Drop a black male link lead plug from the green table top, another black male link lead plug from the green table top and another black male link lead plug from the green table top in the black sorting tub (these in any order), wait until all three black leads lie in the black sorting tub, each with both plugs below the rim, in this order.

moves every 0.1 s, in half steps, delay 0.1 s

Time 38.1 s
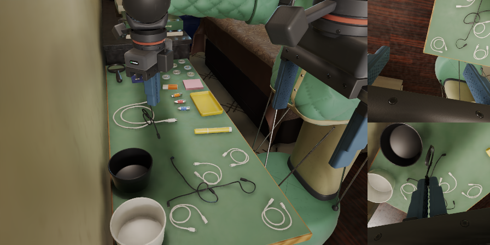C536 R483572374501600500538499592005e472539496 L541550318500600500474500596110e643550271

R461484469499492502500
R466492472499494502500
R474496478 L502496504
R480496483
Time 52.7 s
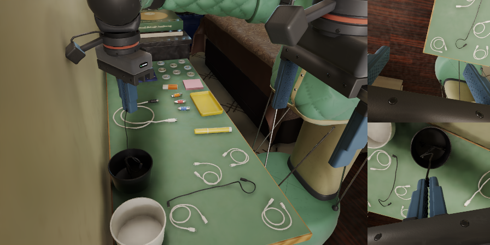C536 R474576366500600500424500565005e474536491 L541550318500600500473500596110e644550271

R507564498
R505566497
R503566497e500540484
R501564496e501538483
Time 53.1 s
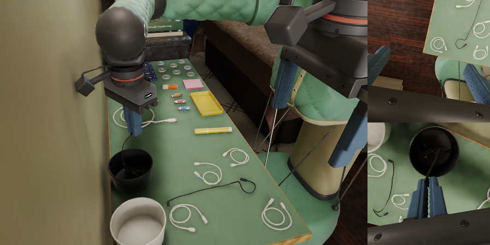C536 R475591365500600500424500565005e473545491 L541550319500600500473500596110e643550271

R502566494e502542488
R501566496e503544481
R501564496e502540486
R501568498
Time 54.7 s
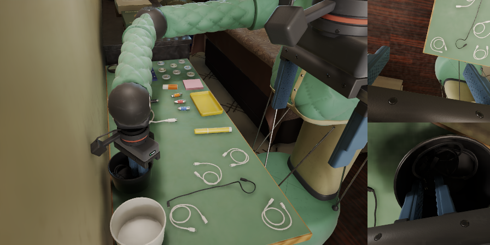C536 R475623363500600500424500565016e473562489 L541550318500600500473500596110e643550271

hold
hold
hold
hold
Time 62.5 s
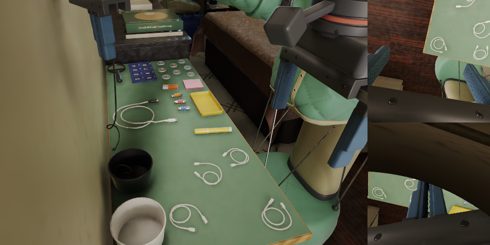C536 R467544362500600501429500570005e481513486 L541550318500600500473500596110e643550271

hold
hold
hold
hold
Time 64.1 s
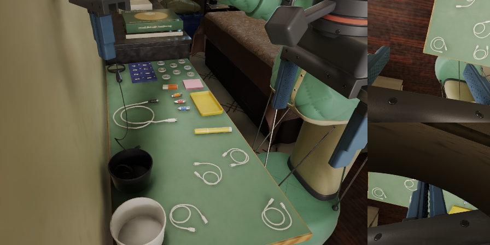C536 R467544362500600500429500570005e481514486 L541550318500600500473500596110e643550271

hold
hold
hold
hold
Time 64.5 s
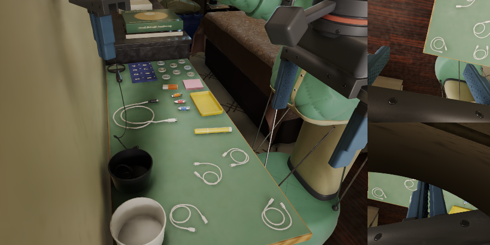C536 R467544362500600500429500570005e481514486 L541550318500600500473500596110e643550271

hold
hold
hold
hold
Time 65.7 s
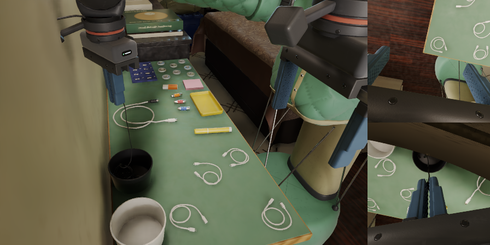C536 R469572362500600501429500570005e476528488 L541550318500600500473500596110e643550271

R506594502e492552494
R505588504e494552492
R505572504498500499500e495548490
R505552504
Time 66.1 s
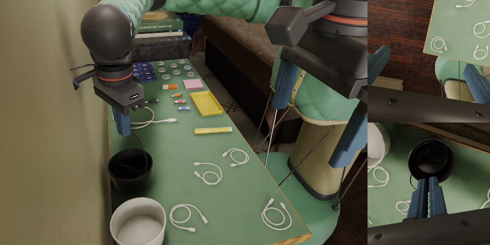C536 R470590362500600500429500571005e475536489 L541550318500600500473500596110e643550271

R503522503
hold
hold
hold
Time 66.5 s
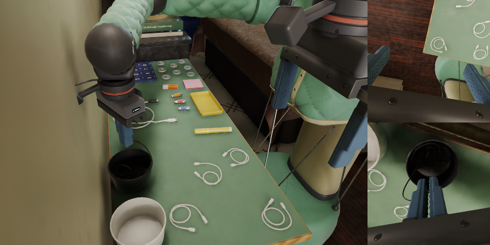C536 R470595362500600500429500571005e474540489 L541550318500600500473500596110e643550271

R496512507
R494530513500500503500
R489546519
R488552521
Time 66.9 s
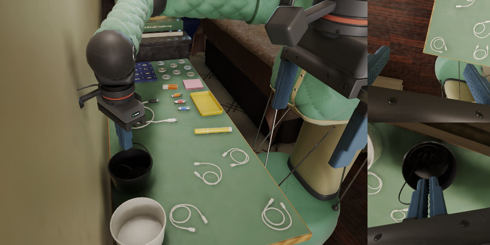C536 R468601364499600500429499571005e473543491 L541550318500600500473500596110e643550271

R486556520499500502500e496534505
R489558517e497532503
R494556513500500503500
R498558509
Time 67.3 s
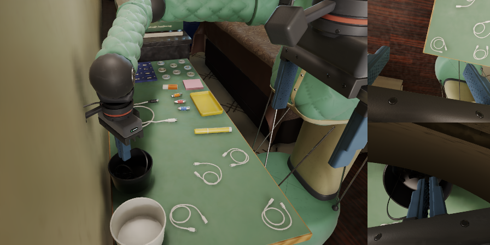C536 R466614368498600500429499571005e472549494 L541550318500600500473500596110e644550271

R500550503
R502542501
R503522503
hold
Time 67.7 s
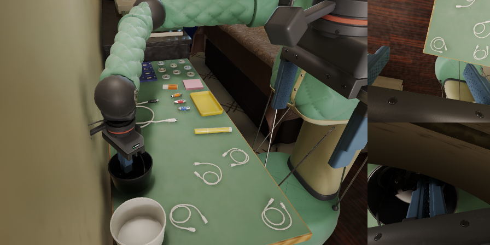C536 R466623368498600500429498571005e472554494 L541550318500600500473500596110e643550271

hold
hold
hold
R502496501500500500514
R502496501500500500511
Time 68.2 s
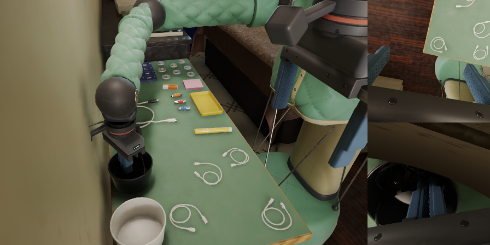C536 R466623368497600500429498571005e472554494 L541550318500600500473500596110e643550271

hold
hold
hold
hold
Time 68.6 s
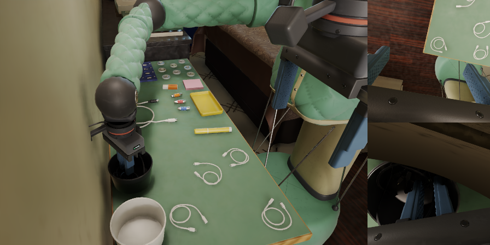C536 R466623368498600500429498571016e472554494 L541550318500600500473500596110e643550271

hold
hold
R492490494495500512500
R486478486493500520500e503480490
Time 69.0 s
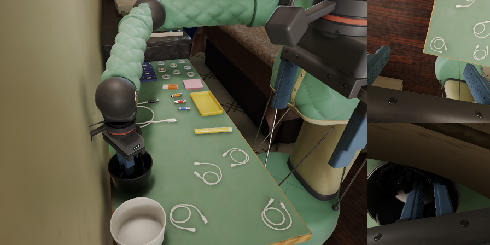C536 R465623368497600500429498571016e472554494 L541550318500600500473500596110e643550271

R493452489e504470485 Le496506499
R503428497497500500500e503470490
R509414502501500490500e504474493
R515404507503500487540e505466488
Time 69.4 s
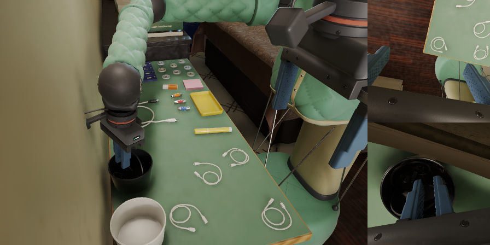C536 R464612366490599497429496571016e472547494 L541550318500600500473500596110e643550271

R534420521503502490540
R554436538502504491540
R569454548501504493540
R577466557501506496540
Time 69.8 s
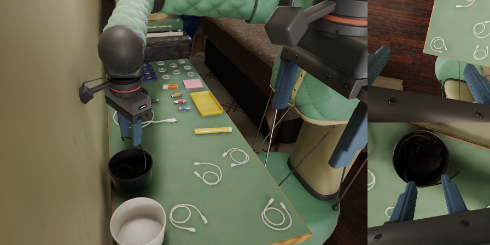C536 R473597371498600499430499572048e472540497 L541550318500600500473500596110e643550271

R580476557501506498540e496490536
R574478552501506498534e498488527
R559484542e499494520
R541488529500502497500e499498510
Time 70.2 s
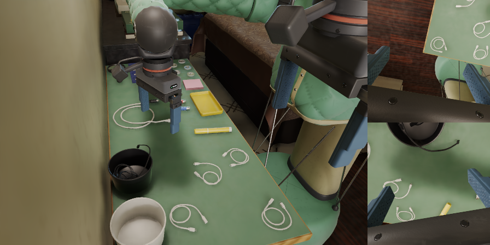C536 R489591383499600499434500575110e471536508 L542550318500600500473500596110e643550271

R523494517e499504504
R508496506501502498500
hold
hold
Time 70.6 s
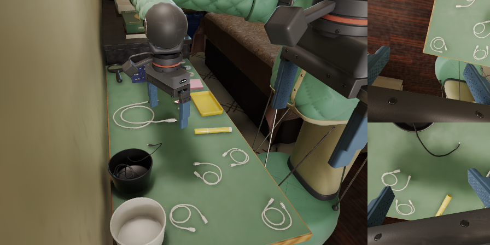C536 R492591384500600499434500575110e471535509 L541550319500600500473500596110e643550271

hold
R502498504
hold
hold
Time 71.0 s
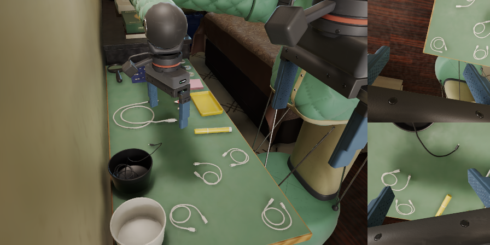C536 R492591385500600500434500575110e471535509 L541550318500600500473500596110e643550271

hold
hold
hold
hold
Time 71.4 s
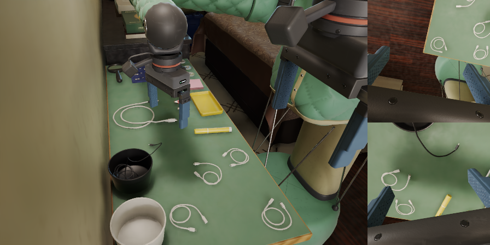C536 R492591385500600500434500575110e471535509 L541550318500600500473500596110e643550271

hold
hold
hold
hold
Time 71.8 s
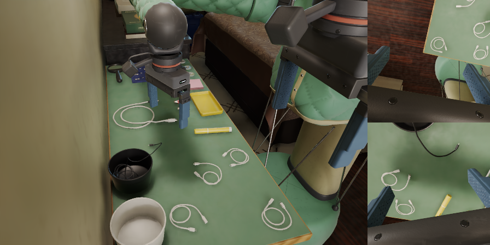C536 R492591385500600500434500575110e471535509 L541550318500600500473500596110e643550271

hold
hold
R492506509500512500460
R482516519500524500460
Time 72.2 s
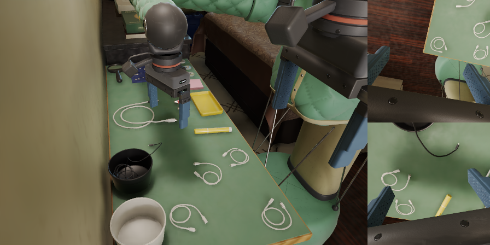C536 R491592385500600500437500578110e471535510 L541550318500600500473500596110e643550271

R475524526500532500460
R471528528500538500460
R471530528500542500460
R471532528500540500460
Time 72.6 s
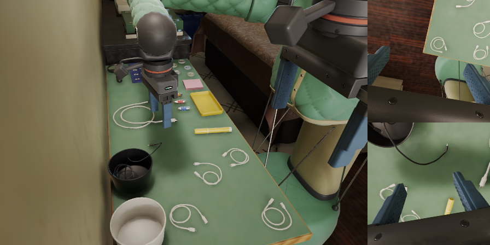C536 R486597390500600500456500590064e470538514 L541550319500600500473500596110e643550271

R474536528500536500465
R476538525500532500500e497522516
R479546522500526500500e497526513
R483554517500518500500e497532503
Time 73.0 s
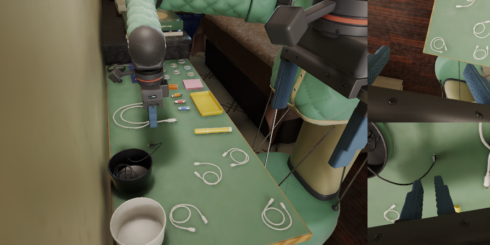C536 R480607395500600500483500599018e469543521 L541550318500600500473500596110e644550271

R486562514e497536503
R491562511
R494552508499502502500
R496538507
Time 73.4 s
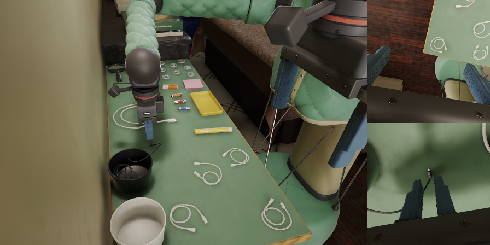C536 R477619397500600500487500599018e469548522 L541550318500600500473500596110e643550271

R499522504500500500500
hold
R502498501
hold
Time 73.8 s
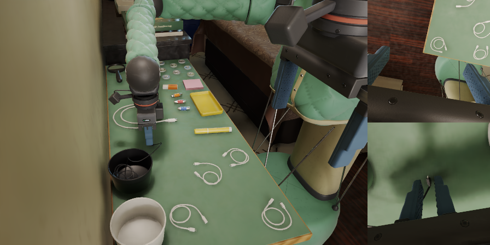C536 R477623397500600500487500599018e469551522 L541550318500600500473500596110e643550271

hold
hold
hold
hold
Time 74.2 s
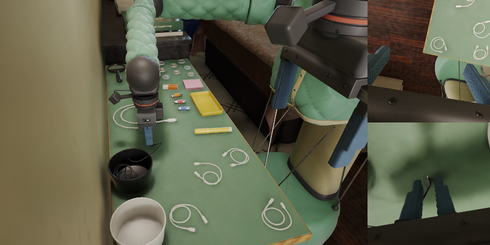C536 R477623398500600500487500599018e469551523 L541550318500600500473500596110e643550271

hold
hold
hold
hold
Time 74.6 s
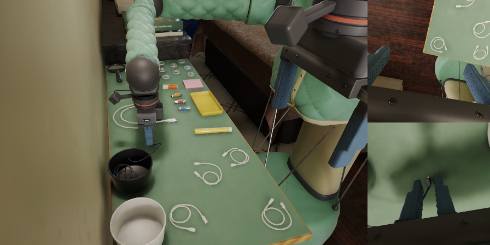C536 R477623398500600500487500599018e469551522 L541550318500600500473500596110e643550271

hold
hold
hold
hold
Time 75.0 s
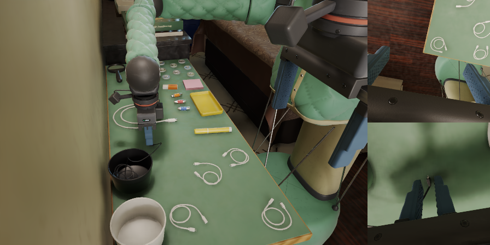C536 R477623398500600500487500599018e469551522 L541550318500600500473500596110e643550271

hold
hold
hold
hold
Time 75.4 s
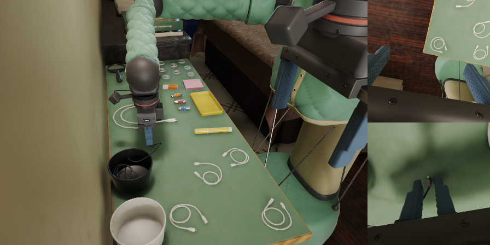C536 R477623398500600500487500599018e469551522 L541550318500600500473500596110e643550271

hold
hold
hold
hold
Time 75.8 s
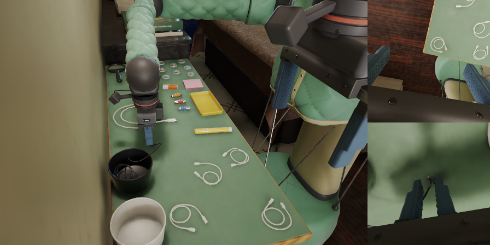C536 R477623398500600500487500599018e469551522 L541550318500600500473500596110e643550271

hold
hold
hold
hold
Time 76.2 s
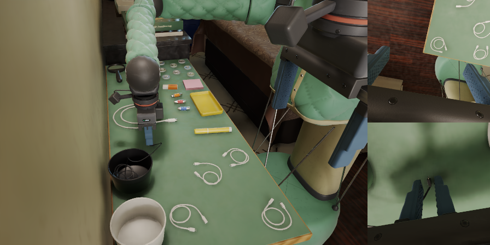C536 R477623398500600500487500599018e469551522 L541550318500600500473500596110e643550271

hold
hold
hold
hold
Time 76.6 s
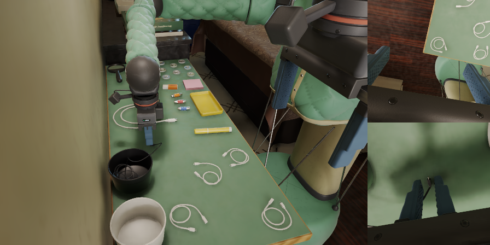C536 R477623398500600500487500599018e469551522 L541550318500600500473500596110e643550271

hold
hold
hold
hold
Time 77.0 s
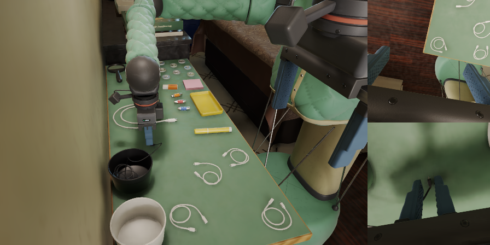C536 R477623398500600500487500599018e469551522 L541550318500600500473500596110e643550271

hold
hold
hold
hold
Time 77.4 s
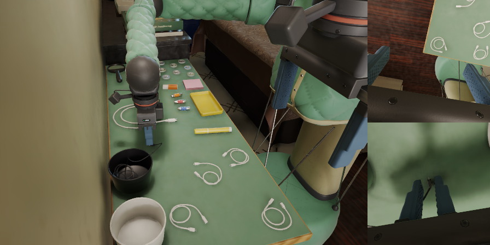C536 R477623398500600500487500599018e469551522 L541550318500600500473500596110e643550271

hold
R506504502499504502500
R507512504499510502500
R507516504
R503514503
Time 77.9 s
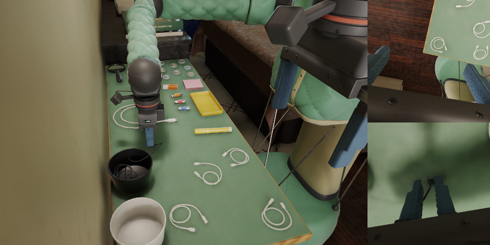C536 R478625398500600500491500600018e469553523 L541550318500600500473500596110e643550271

R502510501
R502504501
R502500501
hold
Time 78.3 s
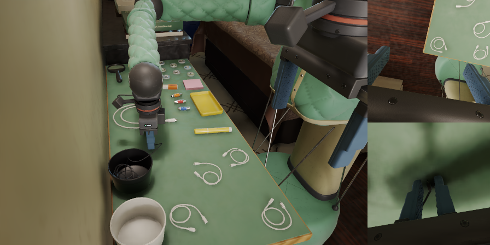C536 R478628398500600500491500600018e469554522 L541550318500600500473500596110e643550271

R500496503498500499482
hold
hold
hold
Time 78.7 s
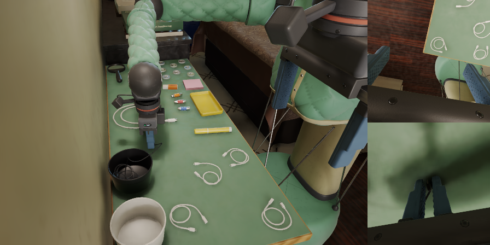C536 R478628398500600499491501600004e469554523 L541550319500600500473500596110e643550271

hold
hold
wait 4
R501480498502498501500
R498462496502496501500
